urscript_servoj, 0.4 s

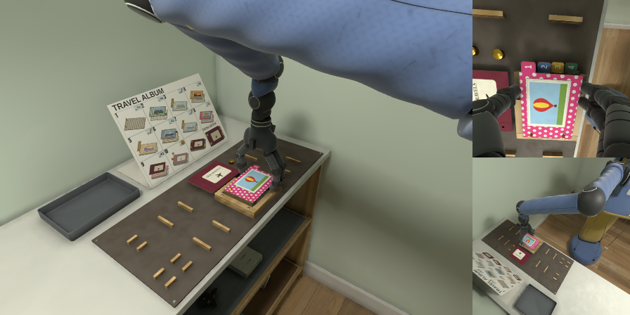R joints 100 16 117 98 59 6 -3, 522 -788 50, 0 0 -100, -94 34 0, 106, tips 0 -66 177, 15 62 178, -15 62 178. Torso joints 746. Base. Camera 358 16 633, 24 -81 -53, -96 -29 0
servoj([1.7540, 0.2778, 2.0421, 1.7069, 1.0297, 0.1062, -0.0490])
rq_move(78)
set_thumb([0.000, -0.066, 0.177])
set_index([0.015, 0.062, 0.178])
set_middle([-0.015, 0.062, 0.178])
set_torso([0.746])
set_base([0.000, 0.000, 0.0000])

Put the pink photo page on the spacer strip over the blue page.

servoj([1.7509, 0.2795, 2.0449, 1.7020, 1.0288, 0.1053, -0.0466])
rq_move(103)
set_thumb([0.000, -0.061, 0.177])
set_index([0.015, 0.059, 0.178])
set_middle([-0.015, 0.059, 0.178])
